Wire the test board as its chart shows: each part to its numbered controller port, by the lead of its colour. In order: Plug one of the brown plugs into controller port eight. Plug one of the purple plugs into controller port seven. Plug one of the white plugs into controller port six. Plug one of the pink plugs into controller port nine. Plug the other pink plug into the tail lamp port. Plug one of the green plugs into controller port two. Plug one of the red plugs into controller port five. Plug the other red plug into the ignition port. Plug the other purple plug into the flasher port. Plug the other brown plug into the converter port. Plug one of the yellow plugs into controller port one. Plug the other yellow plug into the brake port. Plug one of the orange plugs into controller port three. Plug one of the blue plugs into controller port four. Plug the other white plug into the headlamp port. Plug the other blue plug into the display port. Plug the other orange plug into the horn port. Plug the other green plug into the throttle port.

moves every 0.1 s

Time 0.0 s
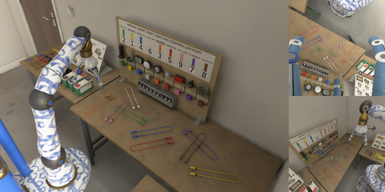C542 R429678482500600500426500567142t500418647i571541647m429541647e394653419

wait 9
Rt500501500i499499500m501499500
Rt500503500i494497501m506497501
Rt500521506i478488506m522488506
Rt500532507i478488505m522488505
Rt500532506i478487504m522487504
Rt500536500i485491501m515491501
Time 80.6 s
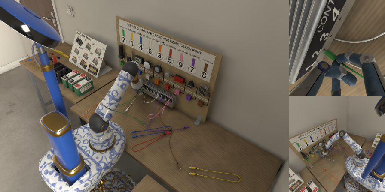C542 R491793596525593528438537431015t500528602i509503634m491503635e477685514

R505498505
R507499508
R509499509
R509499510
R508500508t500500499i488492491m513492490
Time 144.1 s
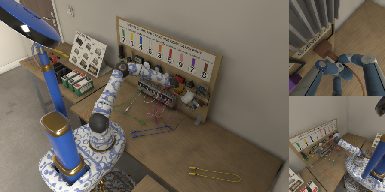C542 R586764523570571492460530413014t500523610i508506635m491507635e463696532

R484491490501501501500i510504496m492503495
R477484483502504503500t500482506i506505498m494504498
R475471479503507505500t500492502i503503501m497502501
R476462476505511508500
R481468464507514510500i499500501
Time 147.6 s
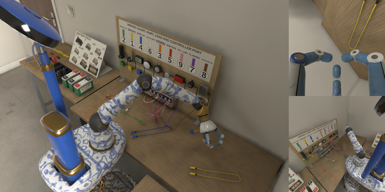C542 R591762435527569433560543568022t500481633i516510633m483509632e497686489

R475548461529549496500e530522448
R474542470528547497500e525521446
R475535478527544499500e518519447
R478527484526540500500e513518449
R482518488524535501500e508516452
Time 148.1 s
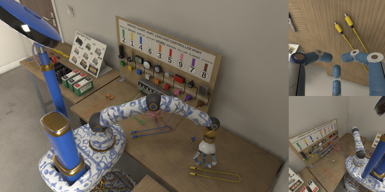C542 R578780424490593464596519520022t500481633i516510633m483509632e509697462

R486511491521530501500e504515457
R489506494518525502500e502514464
R492502495515520502500e499511471
R494500496512514501500
R497499497508509500500
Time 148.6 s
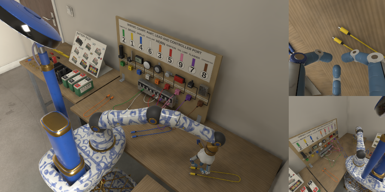C542 R572783422480598502596520482022t500481633i516510633m483509632e509703445

R498499499
R500500500501501500500
R500500500
hold
hold
R502507498500500502500
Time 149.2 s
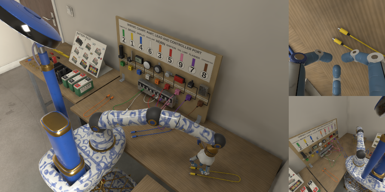C542 R572783422480598504596521481022t500481633i516510633m483509632e509703443

R504514497501500503500
R504521497501500504500
R502522498500500504500
R501519499
R501513500
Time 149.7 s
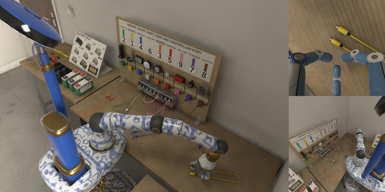C542 R573793421474596505594527481022t500481633i516510633m483509632e513717442

hold
hold
hold
hold
R500500500t500505504
Rt500513505
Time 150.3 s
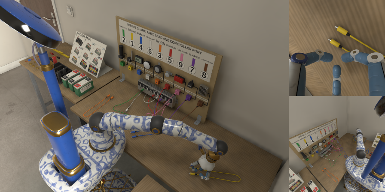C542 R574794421474596505595526481021t500483635i516510633m483509632e514717442

Rt500519496
Rt500524485
Rt500523483
Rt500521481
Rt500518481
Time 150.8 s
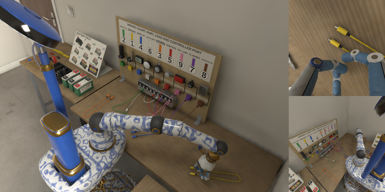C542 R574794421474596505595526481019t500514619i516510633m483509632e514717442

Rt500514483
hold
hold
R497508503501499500500
R493516507
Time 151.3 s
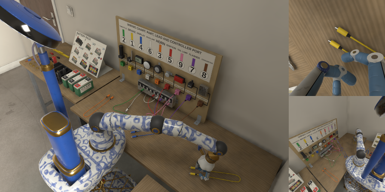C542 R573795421474596505595526481028t500528602i516510633m483509632e514717442

R491519509500499500500
R492518509500499499500
R495516505500499499500
R498513502
R500510500
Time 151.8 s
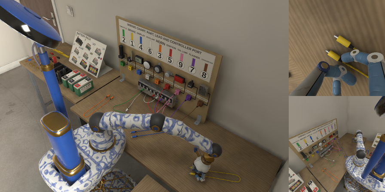C542 R570805425475597505595526483028t500528602i516510633m483509632e513714443

R501506500t500500499
R500503500t500500498
Rt500500499
hold
hold
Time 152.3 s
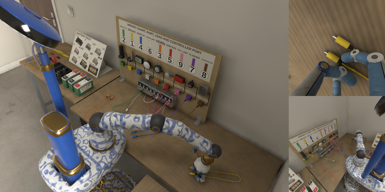C542 R570806425475597505595526483028t500528601i516510633m483509632e514716443

Rt500500501i494496502m506497502
Ri492495502m509495502
Rt500500501i489494498m511494498
Ri488493494m512493495
Ri487493492m513493492
